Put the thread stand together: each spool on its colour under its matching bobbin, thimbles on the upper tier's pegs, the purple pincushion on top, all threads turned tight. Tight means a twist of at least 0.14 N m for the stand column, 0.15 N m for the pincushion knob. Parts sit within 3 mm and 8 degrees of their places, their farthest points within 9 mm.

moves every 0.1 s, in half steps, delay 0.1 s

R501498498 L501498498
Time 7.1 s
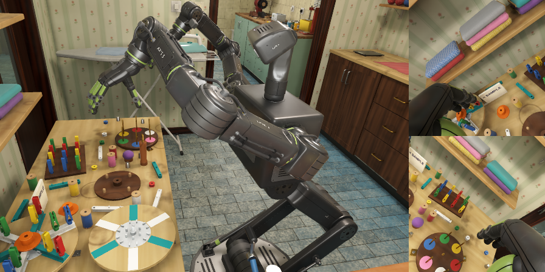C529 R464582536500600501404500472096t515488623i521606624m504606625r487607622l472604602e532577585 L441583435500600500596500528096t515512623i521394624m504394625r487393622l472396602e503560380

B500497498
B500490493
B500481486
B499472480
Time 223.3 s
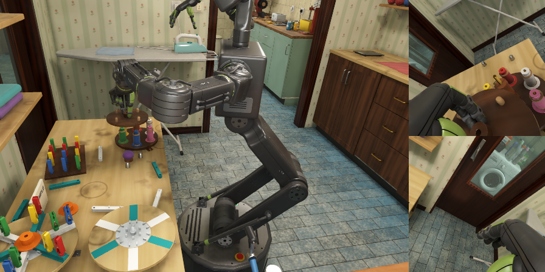C529 R476559637500600501400500507096t515488623i521606624m504606625r487607622l472604602e556555660 L432617505500600500548500413021t515472624i523437626m505436625r490458556l478458551e475568419

L501474594502496501500e443466567
L503496584500496500500e450474563
L504518567500496500500
L501530539
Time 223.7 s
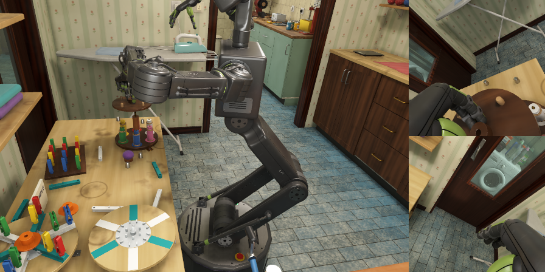C529 R476559637500600500400500507096t515488623i521606624m504606625r487607622l472604602e556555660 L432613523500600500550500414021t515472624i523437626m505436625r490458556l478458551e466563430

L502530513502498501500
L502518501
hold
L501498498t501478493r500499500
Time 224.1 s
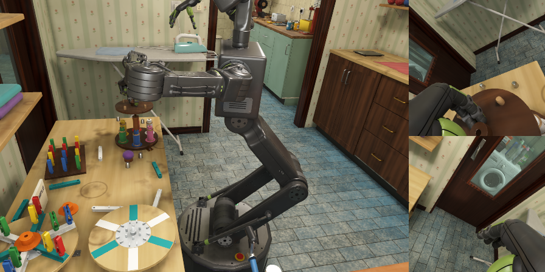C529 R476559637500600501400500507096t515488623i521606624m504606625r487607622l472604602e556555660 L432620529500600500552500414021t515472624i523437626m505436625r490458556l478458551e462566434

hold
hold
hold
L502498494
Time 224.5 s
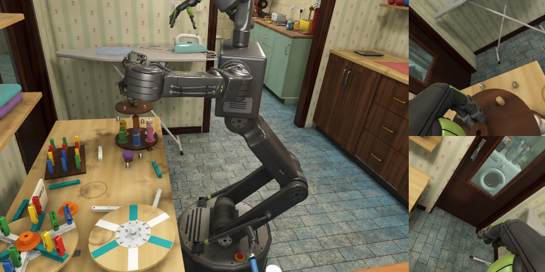C529 R476559637500600500400500507096t515488623i521606624m504606625r487607622l472604602e556555660 L432620529500600500552500414021t515472624i523437626m505436625r490457556l478458551e462566434

hold
hold
hold
L503500499500504500500
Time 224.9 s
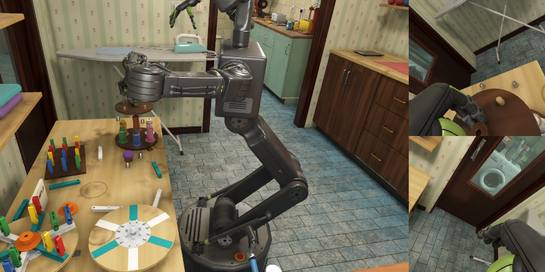C529 R476559637500600500400500507096t515488623i521606624m504606625r487607622l472604602e556555660 L432620529500600500552500414021t515472624i523437626m505436625r490457556l478458551e462566434

L503502499500508500500
L502504501502508501500
L502506501
L503510499500502500500
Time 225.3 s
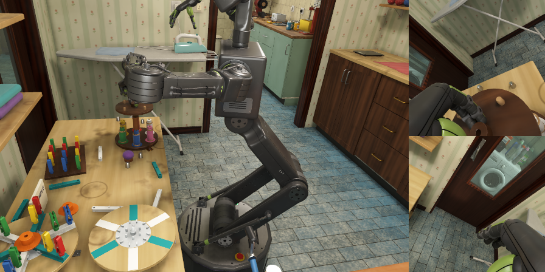C529 R476559637500600500400500507096t515488623i521606624m504606625r487607622l472604602e556555660 L432621529500600501548501412021t515472624i523437626m505436625r490457556l478458551e462567434

L501512496
hold
L501500498
hold
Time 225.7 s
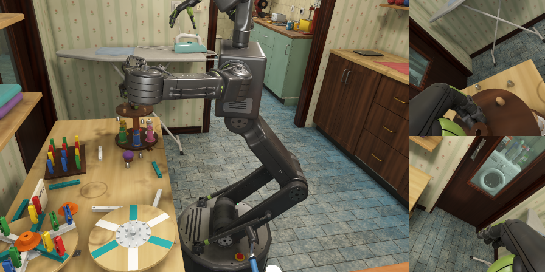C529 R476559637500600500400500507096t515488623i521606624m504606625r487607622l472604602e556555660 L432623529500600500547500412021t515472624i523437626m505436625r490457556l478458551e462568434

hold
L501514496
L501530496
L501532498
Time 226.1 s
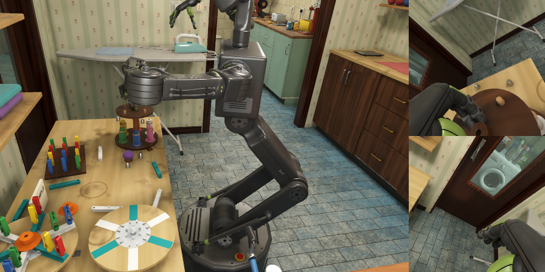C529 R476559637500600500400500507096t515488623i521606624m504606625r487607622l472604602e556555660 L432625529500600500547500412021t515472624i523437626m505436625r490457556l478458551e461569434

L501524498
L501512498t500478493
L501502498
L501498498
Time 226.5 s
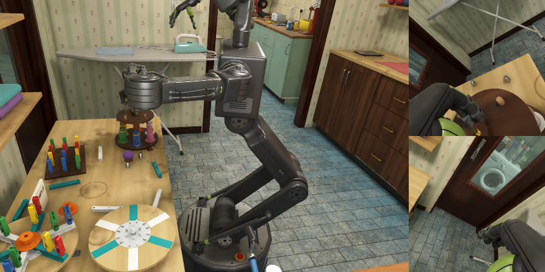C529 R476559637500600500400500507096t515488623i521606624m504606625r487607622l472604602e556555660 L432630529500600500547500412021t515472624i523437626m505436625r490457556l478458551e461572434

hold
hold
L501498498500498500500
L499496497
L499496496500498500500
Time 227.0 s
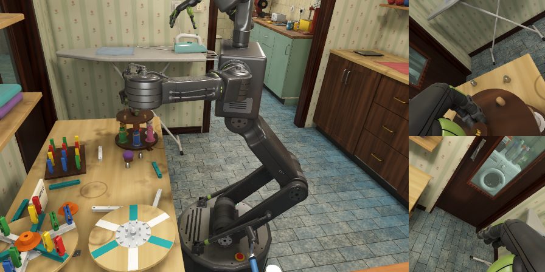C529 R476559637500600500400500507096t515488623i521606624m504606625r487607622l472604602e556555660 L432630529500600500548500412021t514472624i523438626m505436625r490457556l478458551e461572434

Lt501484496i499508498m500508497
L501496498t500494499i500503499m500503499
Lt500501500i500499500m500499500
L501496498t500503500i500497500m500497500
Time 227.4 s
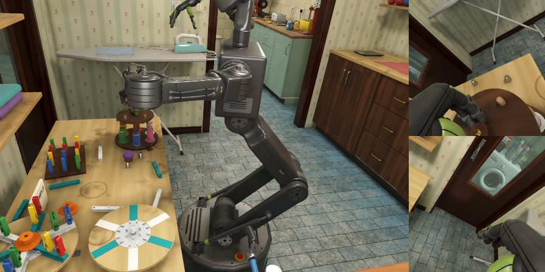C529 R476559637500600500400500507096t515488623i521606624m504606625r487607622l472604602e556555660 L432630529500600500549500413021t515473624i524437626m505435626r490457556l478458551e461572434

Lt500505500i499495500m500495500
Lt500511499i500486499m500489499r500502503l500501503
Lt500508500i500489500m501491500r500503504
Lt500504500i500493500r500502507l501502506
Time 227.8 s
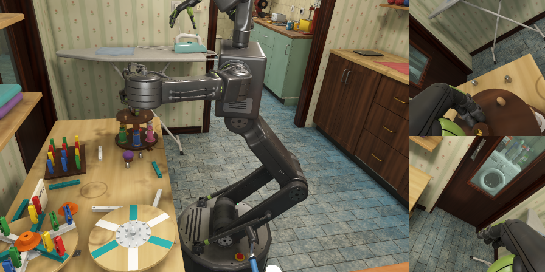C529 R476559637500600501400500507096t515488623i521606624m504606625r487607622l472604602e556555660 L432630529500600500548500413033t514478624i523431626m505430626r490457556l478459551e461572434

Li500499500m501499500l500501503
L501496498t501499500r500500503
L502484501r500500502l500500502
L502470507t500495500i500505500m500505500r500500503l501501504e498478506
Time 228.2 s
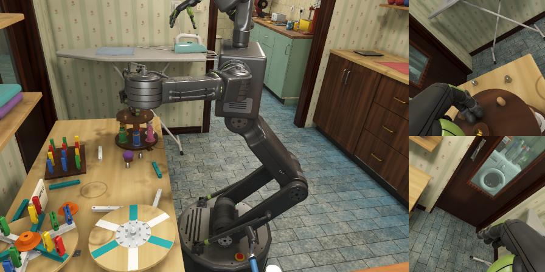C529 R476559637500600500400500507096t515488623i521606624m504606625r487607622l472604602e556555660 L432629529500600500548500413043t515482624i524424625m506424625r490459563l478460556e461572434

L501462528500498500500
L500462555500494500500i500505500m500505500
L498480578500488500500t500496500i500504500m500503500
L497500592500484500500i500502500
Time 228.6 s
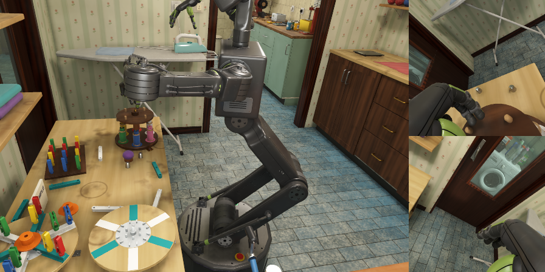C529 R476559637500600501400500507096t515488623i521606624m504606625r487607622l472604602e556555660 L432622536500600500550500414034t515478624i524429625m506429625r490459566l479461560e458567440

L498514597500482500500t501490498i500505499m500505498r500500498l500499498e464496602
L499522593502484501500t500497500i500502500m500502500r500501500l500499500e472504598
L501536583501484503500t500501500i500499500m500500501e478518592
L501550570499484502500m500498501r500500501l500500501e484530588
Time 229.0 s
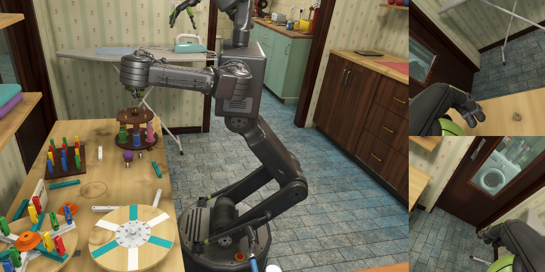C529 R476559637500600500400500507096t515488623i521606624m504606625r487607622l472604602e556555660 L431626559500600500562500421023t515472624i524433625m506433625r490460565l479461559e449568466

L501562553500486500500i500498500e490536564
L501570534502490501500e495540545
L501574515502492501500
L502572505502492501500
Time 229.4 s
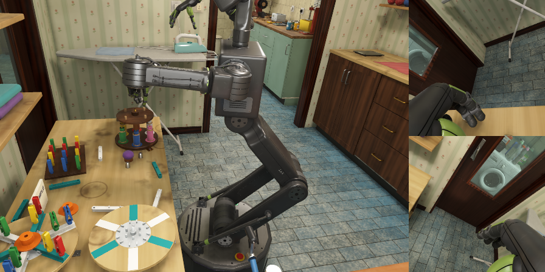C529 R476559637500600501400500507096t515488623i521606624m504606625r487607622l472604602e556555660 L431638570500600500569500427029t515475624i524431625m506431625r490460566l479461560e448574477

L502556501501494503500
L501538498499496502500
L501518498
hold
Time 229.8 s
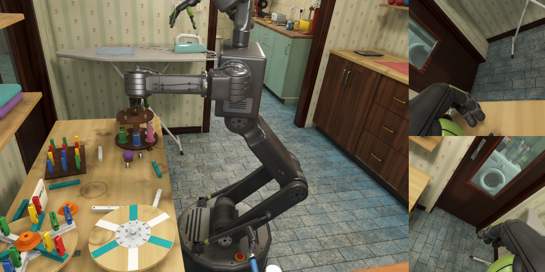C529 R476559637500600500400500507096t515488623i521606624m504606625r487607622l472604602e556555660 L431652571500600500572500431029t515475624i524431625m506431625r490460566l479461560e448583479

hold
hold
L501510498
L501522498
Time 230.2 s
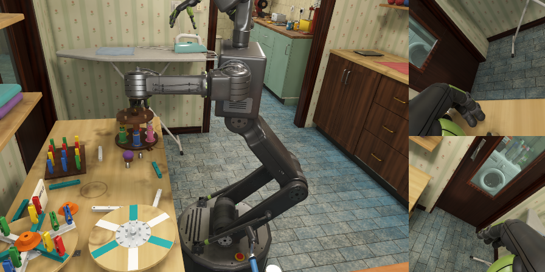C529 R476559637500600500400500507096t515488623i521606624m504606625r487607622l472604602e556555660 L431652571500600500572500431029t515475624i524431625m506431625r490460566l479461560e448583479

L501528498
L501526498t500495500i500505500m500505500
L503520499t500490500i500510500e502512507
L503514499m500505500e501504503
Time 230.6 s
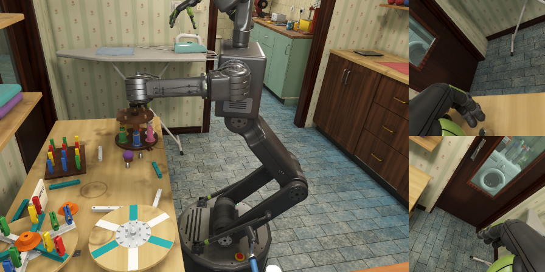C529 R476559637500600500400500507096t515488623i521606624m504606625r487607622l472604602e556555660 L431659571500600499572500431022t515471624i524435625m506435625r490460566l479461560e448588480

L501506498t500497500i500505500m500505500
Lt500497500i500503500m500505500
Lt500499499m500501499
Lt501493498i499503499m500501499r500500498l500500498
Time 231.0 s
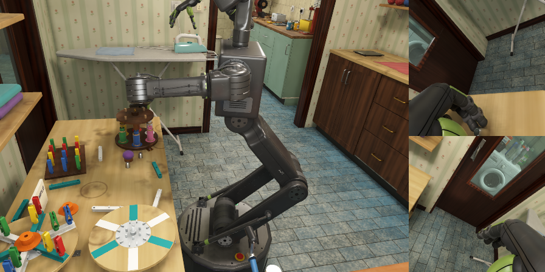C529 R476559637500600500400500507096t515488623i521606624m504606625r487607622l472604602e556555660 L430660571500600500572500431013t515467624i524441625m506439626r490460566l479461560e449588481

Lt501493498r500500497l501500497
Lt501493498i499503499m500503499
L501496498m500504499r500500497l501499497
L501482498t500495499i500504499r500500497
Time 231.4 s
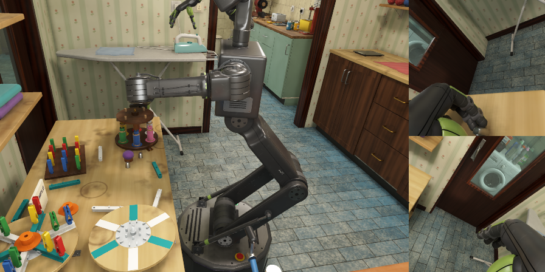C529 R476559637500600500400500507096t515488623i521606624m504606625r487607622l472604602e556555660 L430660571500600500572500431011t515465623i523441625m507438625r490460563l479460557e449588481

L503462499l500500498
L503436499r500500497l500500498
L501416496t500493498l500500498e496446492
L499404485e499436478
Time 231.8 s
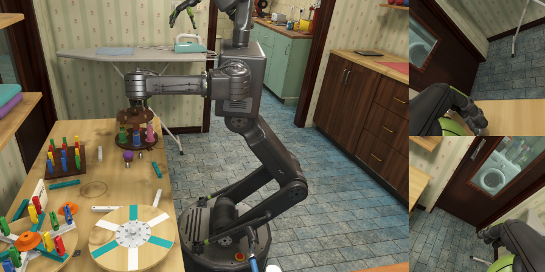C529 R476559637500600500400500507096t515488623i521606624m504606625r487607622l472604602e556555660 L431650571500600500572500431011t515466624i524442625m507438625r490460560l479460554e448584479

L498402470500498500500r500499498l500499498e502436465
L497410448501492498500e506444453
L493424428501488498500e510452434
L490444412500486500500t501492498i499504499m499505498r499499499l500499499e516462425
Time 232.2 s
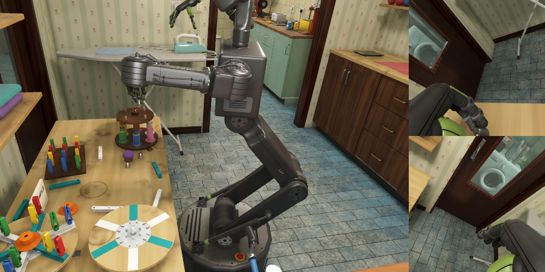C529 R476559637500600500400500507096t515488623i521606624m504606625r487607622l472604602e556555660 L430628560500600500576500435010t515466624i524442625m507438625r491459558l479459552e449568467

L489456403498484499500t501491498r499499499
L491464399498484499500t501490497
L491464399500484500500i499505498m500506498r500499499
L489468399500484500500
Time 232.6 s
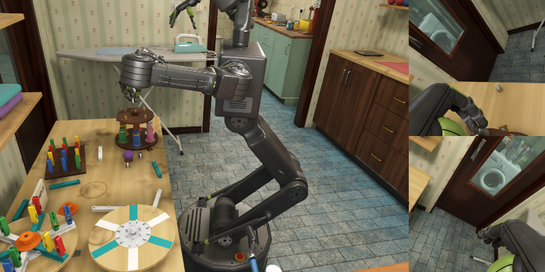C529 R476559637500600500400500507096t515488623i521606624m504606625r487607622l472604602e556555660 L427621541500600500582500443010t515465624i524442625m506438625r490458557l478458551e453564453

L488476401500482500500r500499499e542486423
L491498410498478499500t500492498i499504499
L494518426498476499500t500494498i500503499m500504498
L496530456500480500500
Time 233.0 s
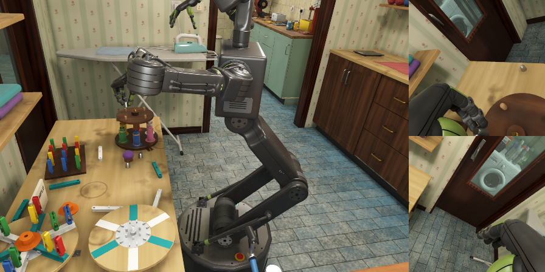C529 R476559637500600500400500507096t515488623i521606624m504606625r487607622l472604602e556555660 L425618520500600500590500456010t515465624i524443625m506439625r490457556l478458551e462562436

L498534480500486500500
L500522494498492499500
hold
hold
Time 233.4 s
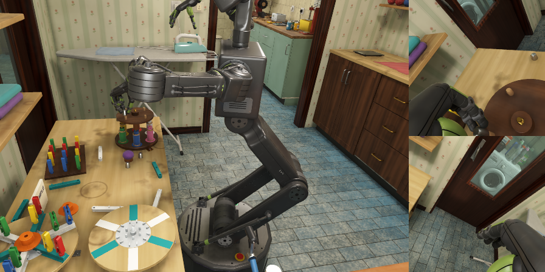C529 R476559637500600500400500507096t515488623i521606624m504606625r487607622l472604602e556555660 L425624516500600500594500465010t515466624i524443625m506439625r490457556l478458551e463566433

hold
L502504501
L501512503
L501516503
L500514500
